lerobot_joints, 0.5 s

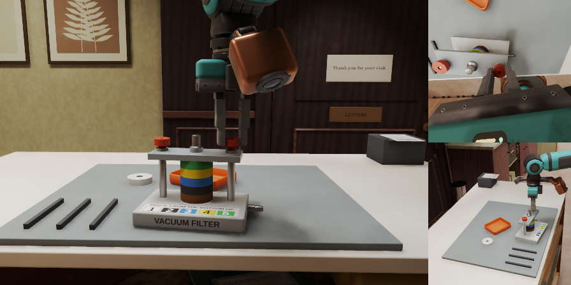R joints 7 4 91 0 86 -167, 693 -75 143, 0 0 -100, -34 -94 0, 24. Base. Camera 219 211 231, 87 -47 -17, -47 -88 0
{"j1.pos": 6.9, "j2.pos": 3.7, "j3.pos": 90.5, "j4.pos": 0.2, "j5.pos": 85.7, "j6.pos": -167.3, "grip.pos": 22, "forward.pos": 0.0, "left.pos": 0.0, "turn_left.pos": 0.0}

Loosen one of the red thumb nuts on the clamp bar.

{"j1.pos": 6.9, "j2.pos": 3.8, "j3.pos": 90.5, "j4.pos": 0.3, "j5.pos": 85.8, "j6.pos": -166.4, "grip.pos": 35, "forward.pos": 0.1, "left.pos": 0.0, "turn_left.pos": 0.0}
